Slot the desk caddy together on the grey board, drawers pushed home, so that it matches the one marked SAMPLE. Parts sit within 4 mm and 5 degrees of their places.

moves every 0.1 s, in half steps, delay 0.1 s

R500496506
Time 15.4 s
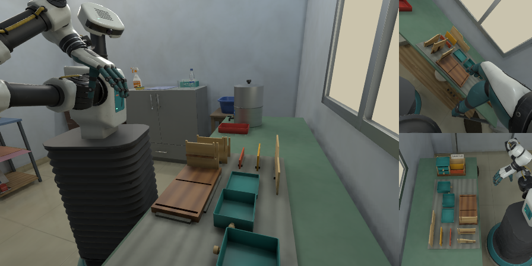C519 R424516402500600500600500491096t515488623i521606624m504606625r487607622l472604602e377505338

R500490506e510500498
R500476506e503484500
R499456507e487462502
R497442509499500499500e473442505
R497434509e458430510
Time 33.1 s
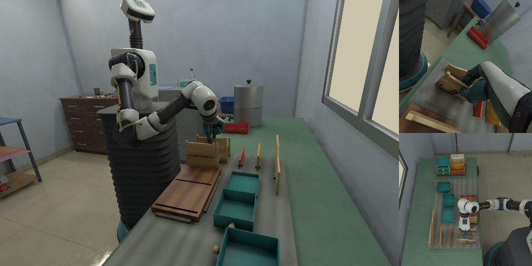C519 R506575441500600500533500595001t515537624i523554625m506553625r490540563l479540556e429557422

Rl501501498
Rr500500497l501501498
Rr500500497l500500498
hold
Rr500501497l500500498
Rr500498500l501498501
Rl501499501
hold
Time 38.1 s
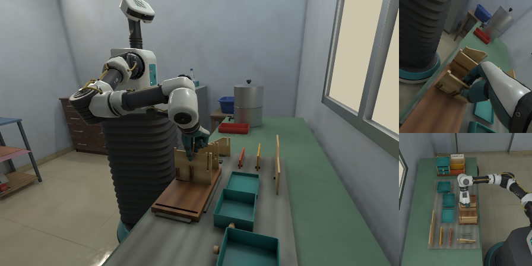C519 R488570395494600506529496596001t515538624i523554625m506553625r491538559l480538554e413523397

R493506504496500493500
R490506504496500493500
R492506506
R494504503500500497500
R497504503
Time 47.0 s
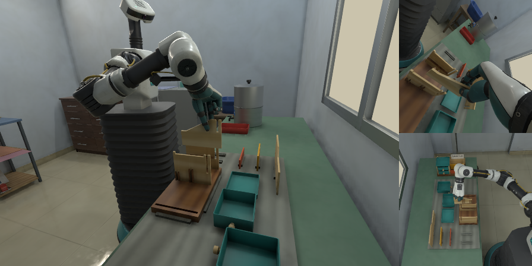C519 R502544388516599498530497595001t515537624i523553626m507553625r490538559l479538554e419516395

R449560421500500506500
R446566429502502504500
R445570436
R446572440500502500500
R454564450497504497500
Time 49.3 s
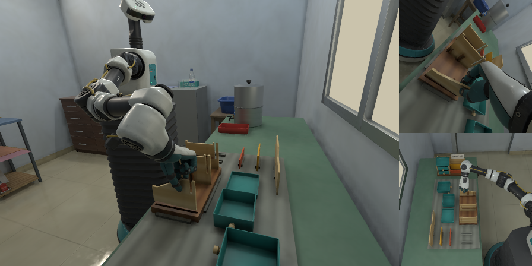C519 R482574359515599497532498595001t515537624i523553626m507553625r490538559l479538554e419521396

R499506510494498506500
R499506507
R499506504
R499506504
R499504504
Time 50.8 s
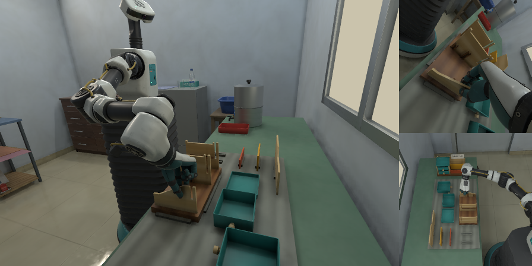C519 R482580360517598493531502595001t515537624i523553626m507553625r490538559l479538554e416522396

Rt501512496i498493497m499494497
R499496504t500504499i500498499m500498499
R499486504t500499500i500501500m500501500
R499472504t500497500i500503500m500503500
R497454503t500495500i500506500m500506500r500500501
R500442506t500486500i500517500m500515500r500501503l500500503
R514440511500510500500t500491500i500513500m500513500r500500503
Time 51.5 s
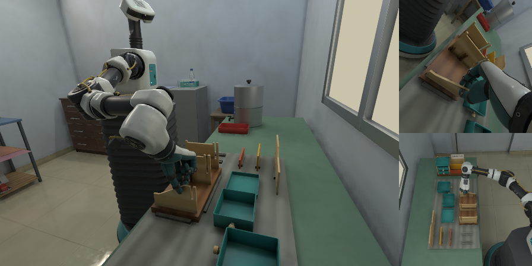C519 R482575360516598493531502595010t515532624i524558626m507558625r491538560l479538554e414519395

R536446520501520501500t500495500
R563458535503534506500i500501500m500502501r500501504l500500501
R588468550504544507500l500500501
R602480561504552507500l500500501
R606488562506556506500
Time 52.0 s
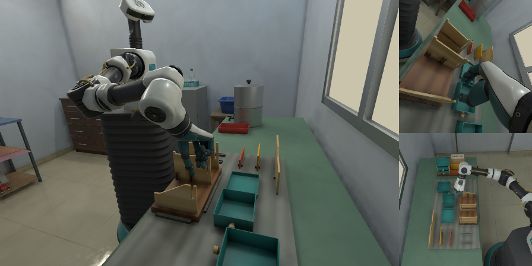C519 R496565367510599492554501584029t515525624i524569626m507569626r491539565l479538557e415517395

R608496561506556503500r499501501l500501501
R609500560506556503500
R609502562506556500500l500501501
R609500562504556498500l500501501
R609498562504556498500
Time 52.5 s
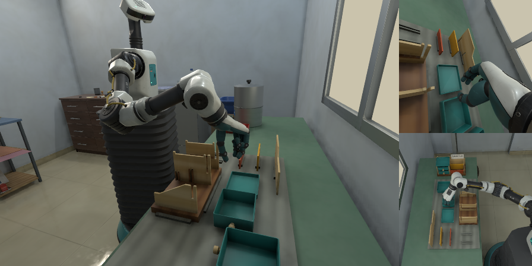C519 R522565382504600494586500550029t515525625i524569626m507568626r490540566l478539559e430534404

R606498562504556498500
R603498565504558501500
R601498565504560501500
R599496564504560501500
R596498564504558501500
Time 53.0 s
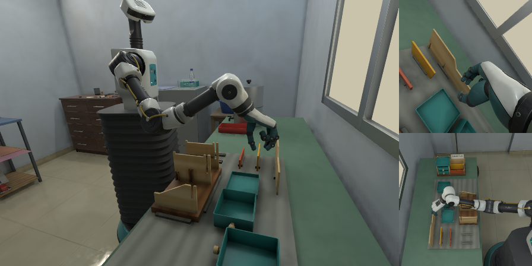C519 R548564397502600498600498503029t515525625i524569626m507568626r490540566l478539559e455546426

R585498559503550503500
R569502546501540501500
R545512531499526501500
R523520516497514500500
R507516507
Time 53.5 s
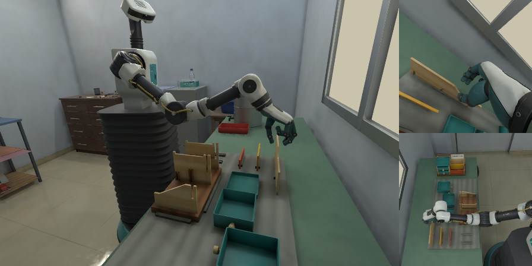C519 R566566408500600500595500469029t515525625i524569626m507568626r490540566l478539559e474543446

hold
hold
R497498503500500500500
hold
R497506503t500505500i500493500m500494500
R493524502500502500500
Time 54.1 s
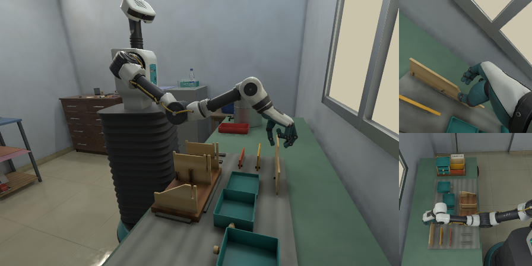C519 R567568408501600500595499468028t515525625i524568626m507568626r490540566l478539559e475543448

R493540502t500505500i500493499m500493499
R494548503t500505500i500493499m500493499
R497540503t500504500i500494500m500494500
R497532503t500505500i500495500m500495500
R499516501t500505500i500495500m500495500
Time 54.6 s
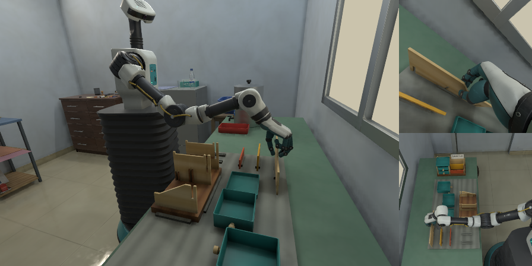C519 R566578408500600500594500467009t515533625i524557626m507557626r490540566l478539559e472547448

Rt500505500i500494500m500494500
Rt500505500
Rt500507497i499497498m499498498r500500499
Rt501515494i498495496m499496496r500500497l501500498
Rt502520492i498492496m499493495
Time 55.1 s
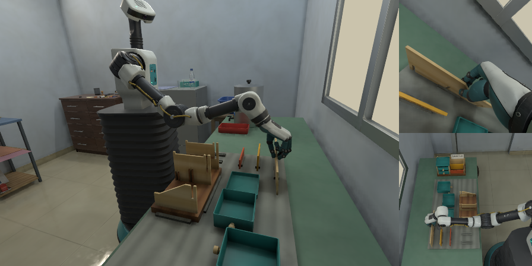C519 R566580408500600500594500467003t515536625i524553626m506554626r490540566l478539559e472547448

Rt502518493r500500497l501501497
Rm499491496r500500497
Ri497491496r500500497l501500498
Rm499492496r500500497l500500498
hold
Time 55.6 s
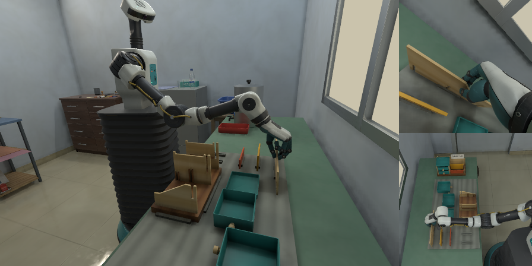C519 R566580408500600500594500467001t515538624i523553625m506554625r490540561l479540555e472547448

Rr500501497l500500498
hold
Rr500501497l500501498
hold
R499496501
Rr500501499l500501499
hold
R499494501
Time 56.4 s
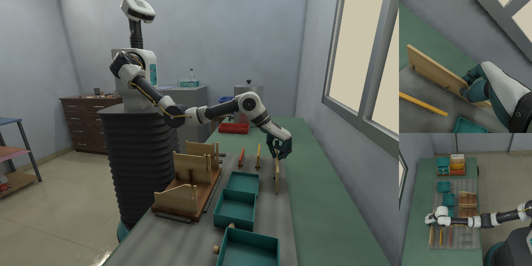C519 R566580408501600500594500467001t515538624i523554625m506554625r490542557l478542551e472547448

Rr500498501l501499501
hold
hold
Rr500498501l501499501
hold
Rl501499501
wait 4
R499480501
R497464500
R493448493500496500500
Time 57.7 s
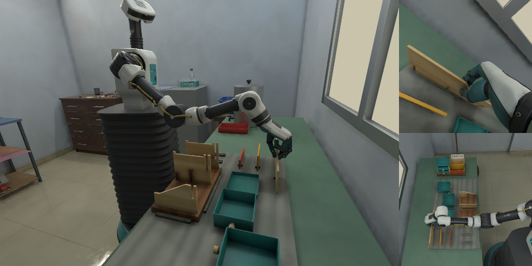C519 R566578408501600500594500467001t515538624i523554625m506554625r490538559l479540553e472547448

R485442481503490503500
R476432464506482503500
R468426456507478504500
R461424454507476504500
R459430461506478503500
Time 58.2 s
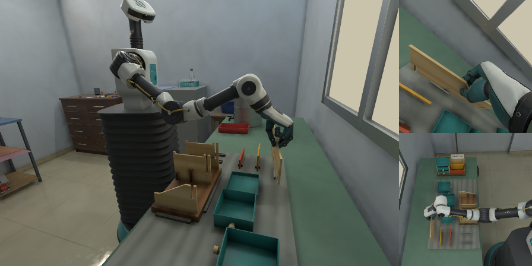C519 R561563400498600503598503479001t515538624i523554625m506553625r490538559l479540553e472542440

R465442473503484500500
R471456484501490499500
R483472492501494499500
R491486497
hold
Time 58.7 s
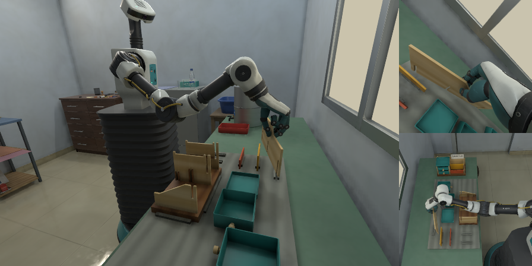C519 R555553395498600505599503490001t515538624i523554625m506553625r490538559l479540553e469537430

hold
B500501499
B500507491
B500519475
B500532458
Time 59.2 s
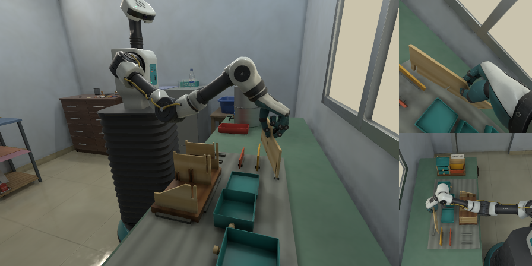C519 R553554393498600506599503488001t515538624i523554625m506553625r490538559l479540553e469537431

B500543444
B501550435
B502553430
B502551432
B501545441
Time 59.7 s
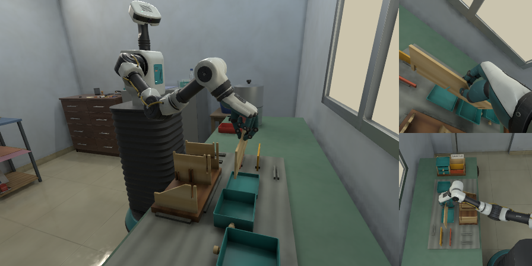C519 R528553391499600506594503467001t515538624i523554625m506553625r490538559l479540553e455537443

R498500496500500500500 B500536453
B500523469
hold
hold
R497498497
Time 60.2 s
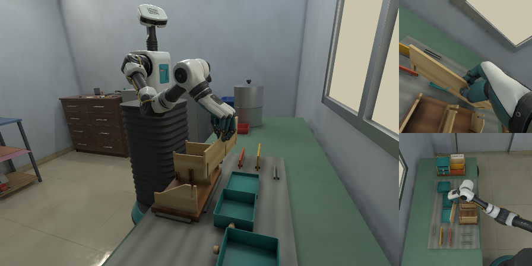C519 R514553391500600506590503456001t515538624i523554625m506553625r490538559l479540553e446536453

hold
hold
hold
hold
hold
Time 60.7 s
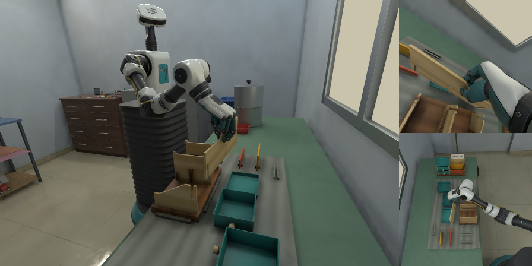C519 R514553391500600506590503456001t515538624i523554625m506553625r490538559l479540553e446537453

R497496500
hold
hold
R489482500499498499500
R476468494497494497500
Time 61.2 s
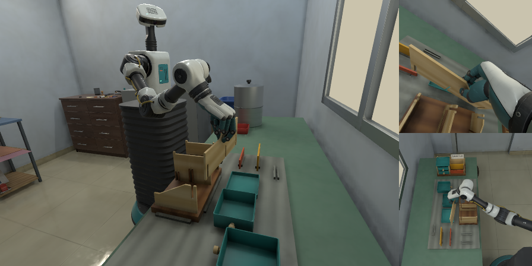C519 R514553390500600506590503456001t515538624i523554625m506553625r490538559l479540553e446537453

R461450485497488494500
R449446481497486494500
R443450479498484496500
R442466480499484499500
R457488487500488500500
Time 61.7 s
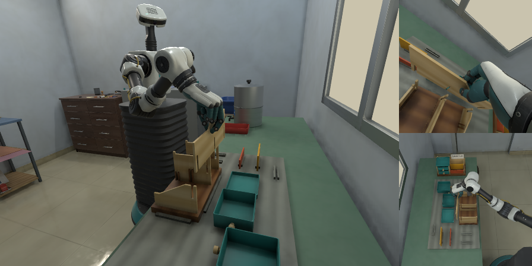C519 R503543386502600503594499466001t515538624i523554625m506553625r490538559l479540553e437534447

R474506495500494503500
R490510502
hold
hold
hold
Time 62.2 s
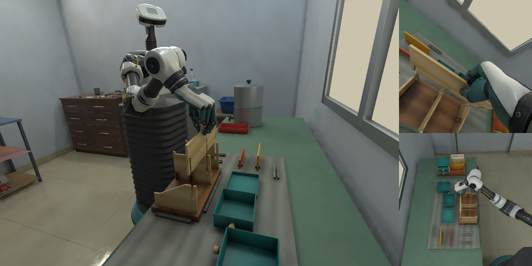C519 R499544384501600503595500470001t515538624i523554625m506553625r490538559l479540553e432533444

R499504501
R499514501500500497500
R500520503
R500520503
R500524503
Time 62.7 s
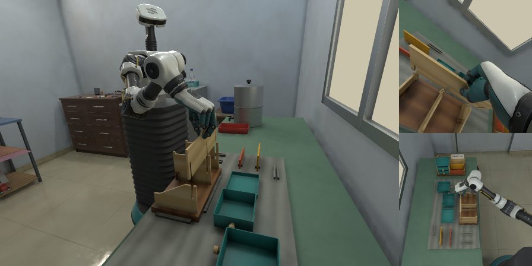C519 R499547384502600504595499470001t515538624i523554625m506553625r490538559l479540553e431534444

R500528503
R499532504
R499532504
R499530504
R500528503
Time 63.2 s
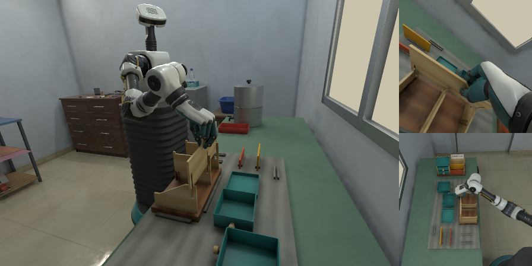C519 R499556384502600504595499470001t515538624i523554625m506553625r490538559l479540553e429537446

R500522503
R499516501
R499510501503500500500
R499506501507500498500
R499502501507500498500
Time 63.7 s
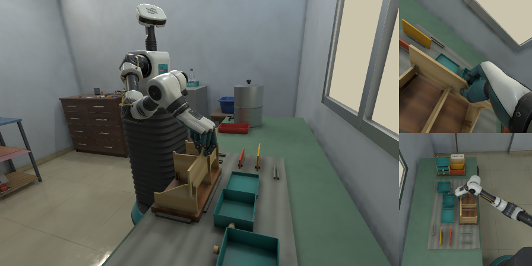C519 R499561384502600505595499470001t515538624i523554625m506553625r490538559l479540553e428539447

R497500500506500497500
R497504500
R497506500
R497504500
R499500499
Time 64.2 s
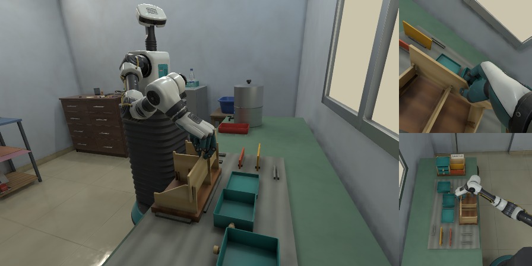C519 R499563383504600508595499470001t515538624i523554625m506553625r490538559l479540553e428538446

hold
R499496501
R499500504
R499506504
hold
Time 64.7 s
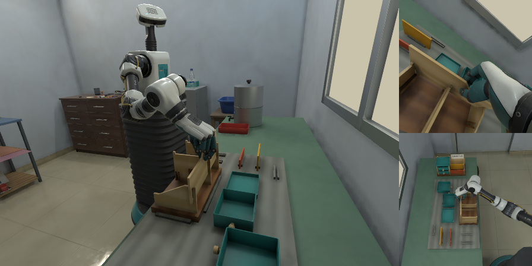C519 R498564383504600508595499470001t515538624i523554625m506553625r490538559l479540553e428538446

hold
R500496503
hold
R500498506499500501500
R499500507496500502500
R500502508493500502500
R500502508493500502500
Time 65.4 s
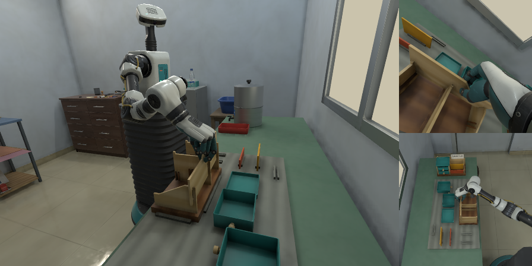C519 R499566383503600507595499470001t515538624i523554625m506553625r490538559l479540553e428539447

hold
R500498506
hold
hold
hold
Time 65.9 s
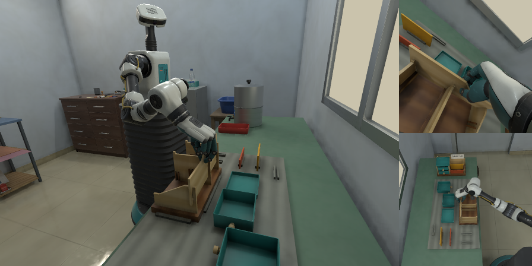C519 R499567384502600504595499470001t515538624i523554625m506553625r490538559l479540553e428541448

R499504504
R499512504497500500500
R499520504
R500522503
R500522503
R500520503
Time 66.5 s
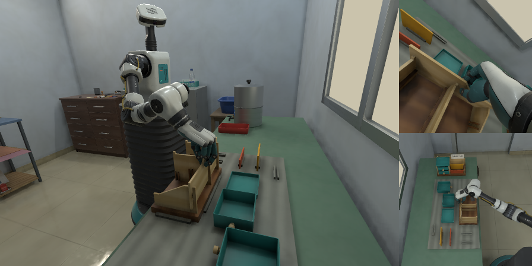C519 R499571384502600503595499470001t515538624i523554625m506553625r490538559l479540553e427543449

R499512504
R499508504
hold
R499498501
hold
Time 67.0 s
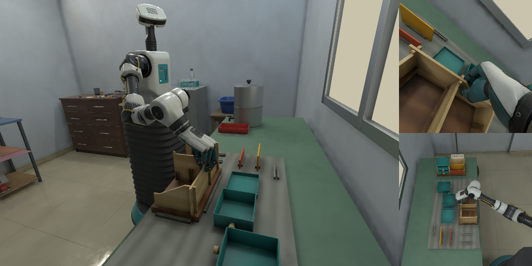C519 R499575384502600503595499470001t515538624i523554625m506553625r490538559l479540553e427544450

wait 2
Rt501509497i499495498m500496498l500499501
R500494503t500499500i500499500m500499500l500500501
R500484503t500498500i500502500m500502500l500501500
R500468503t500496500i500504500m500504500l500501499
R499448501t500490500i501512500m500512500r500500502l500500501
R500436506t500489500i500513500m500513500
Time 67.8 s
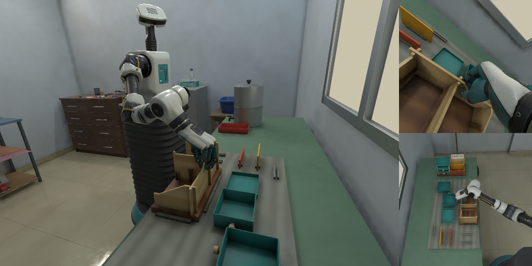C519 R499572384502600503595499470008t515534624i523557625m506557625r490538559l479540553e427543450

R513438515t500493500r500501505
R532448530501500499500i500504500l500500502
R556464551503502497500
R571478568504502496500
R578496580507502496500r500501501l500500502
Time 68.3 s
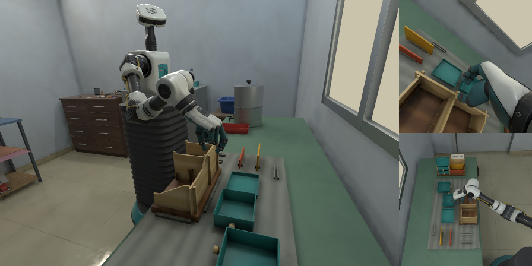C519 R509560392504600505595497469028t515525624i524568625m506568625r490539564l478540556e435542452

R577514587507504496500r500501501
R572532590507504496500r500501501
R564542592507502496500r500500502l500500502
R562546592506500497500r500500501
R559550592506500500500
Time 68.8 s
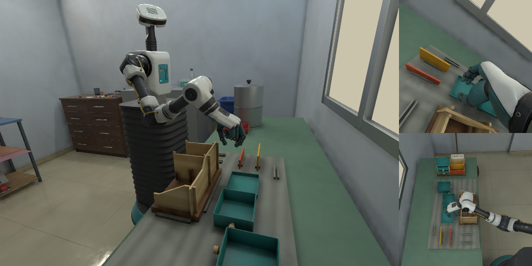C519 R525567412508599510594496467028t515525624i524568625m506568625r490540566l478539558e444549463

R553552592506500500500l501500501
R549552594507498501500
R539546581507498501500
R531538566507500501500
R518534542
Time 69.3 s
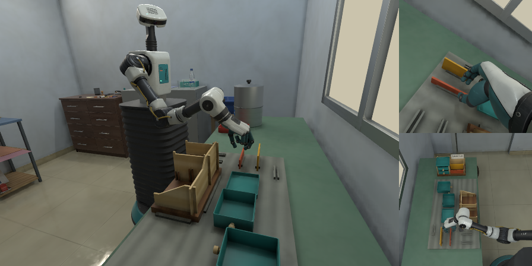C519 R537579433507599516595499468028t515525624i524568625m506568625r490540566l479539560e452556480

R509526522503500500500
R502516510
hold
hold
hold
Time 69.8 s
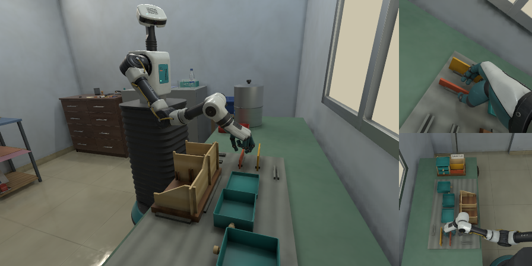C519 R539585437507598518594500467028t515525624i524568625m506568625r490540566l479539560e453558484

R499510501t500504500i500495500m500496500
R499526501
R499536501t500504500i500495500m500496500
R499534501499500499500t500503500i500495500m501496500
R499526501t500503500i500495500m501496500
R500518503t500503500i500494500m500496500
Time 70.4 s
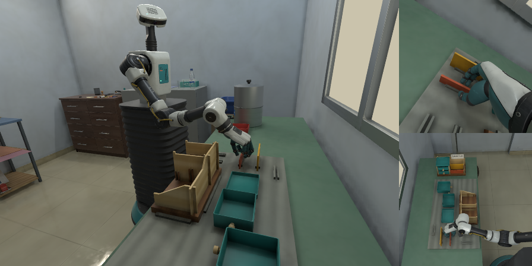C519 R539591437507598518595499467018t515530624i524562626m506564625r490540566l479539560e452559485

R500506503t500503500i500494500m500496500
Rt500504500i500494500m500496500
Ri500494499m500496500
Rt500504500i500499499m500501500
Rt500504500
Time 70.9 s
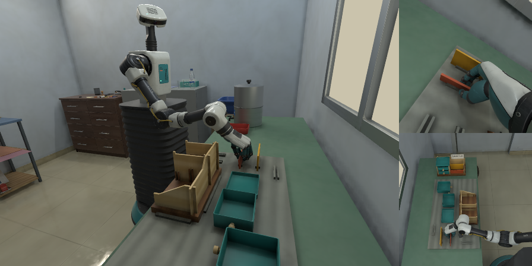C519 R539594437507598517595499467007t515535624i524555626m507559626r490540566l479539560e452559485

R497498503t500504500
Rt499500500i499498500m500499500
Rt500506498i498494499m499495499r500501499l500500499
Rt501513495i498491497m499492497r500500497l500500497
Rt502517493i498490495m499490495
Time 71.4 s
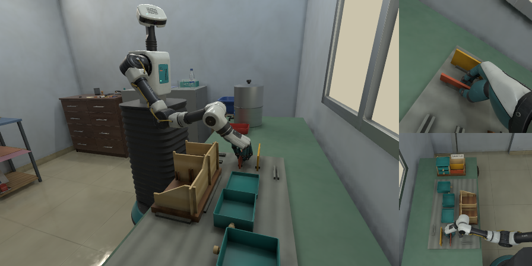C519 R539594437507598517595499467005t515538624i524555626m506560626r490540565l479539559e452559485

Rr500500497l501500497
Ri497488495m500490495r500500497l501500498
Rt501514495m500490496l501500498
Rt501513495r500500497l500500498
Rl500500498
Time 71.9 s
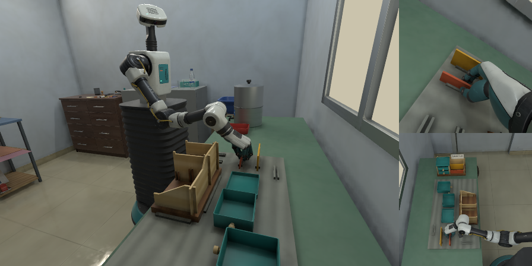C519 R539594437507598517595499467002t515541623i524556626m507559625r491540561l479540555e452559485

Ri498487495r499500497l500500498
hold
Rr500501498l500501498
Rr500498501l501499501
Ri497490497r500498501
hold
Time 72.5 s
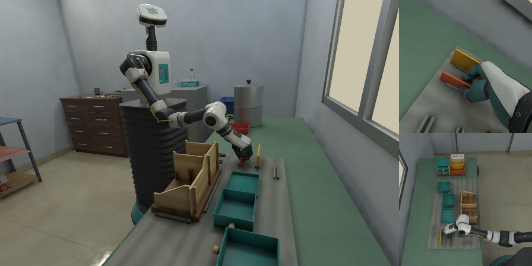C519 R539594437507598517594499467002t516540623i525556626m507558626r490539558l479539553e452559485

Rl501499501
hold
hold
hold
hold
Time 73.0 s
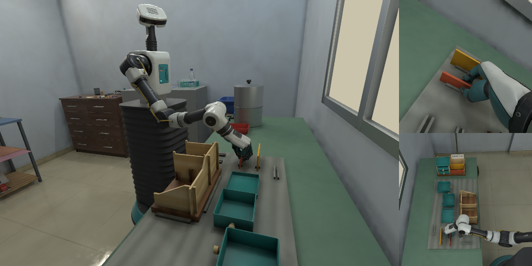C519 R539594437507598517594499467002t515540623i524556626m507558626r490538559l480538554e452559485

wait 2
R497482503
R496468502
R487452488
R475448474497498500500
R462436450497498497500
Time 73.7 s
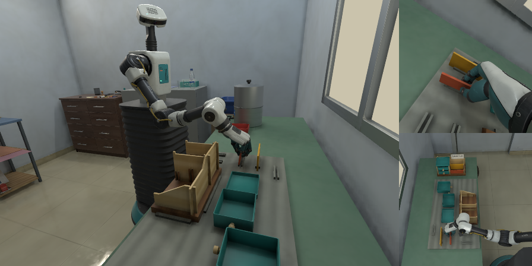C519 R537588435507598517595499467001t515540623i523556626m507556625r490538559l480538554e452559484

R453430436497498494500
R447422425497500492500
R446420426497500492500
R442418425497500492500
R437422427500500492500
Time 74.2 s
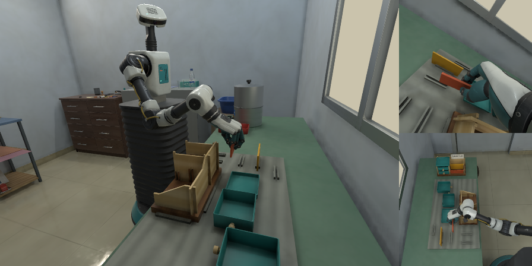C519 R526571418512598514595493468001t515540623i523556626m507556625r490538559l480538554e443555469

R430428428500500492500
R423436427
R415448430500500497500
R408462432
R399476435501500499500
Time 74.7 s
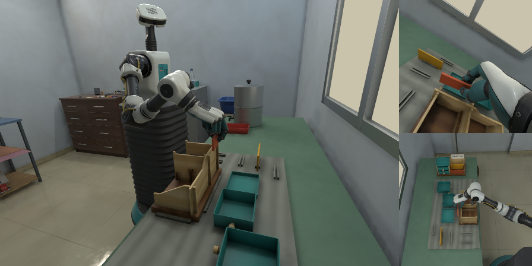C519 R508556400517598514594488468001t515540623i523555626m507556625r490538559l480538554e426546452

R395488439503500500500
R391498443
R390502448
R388506449500500497500
R393512453497500494500
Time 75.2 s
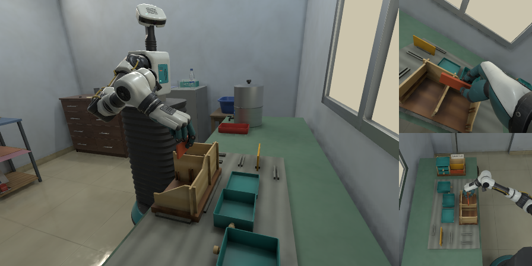C519 R479555384517597515594488468001t515540623i523555626m507556625r490538559l480538554e394529440

R412532468494500489500
R439556486493502485500
R469572504494502483500
R490570513494502486500
R500556517495500487500
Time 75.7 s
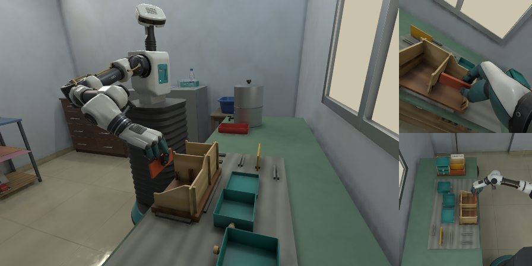C519 R466569379529595510592476468001t515540623i523555626m507556625r490538559l480538554e378518441

R503538514497500492500
R502518510
hold
hold
R500496503
hold
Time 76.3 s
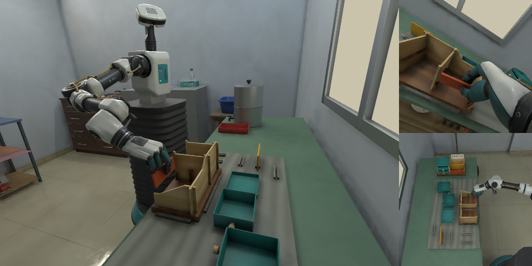C519 R466575381532594509591472469001t515540623i523555626m507556625r490538559l480538554e377521442

hold
R499498504500502494500
R499500504501504487500
R496500504501504482500
R497500506501504482500
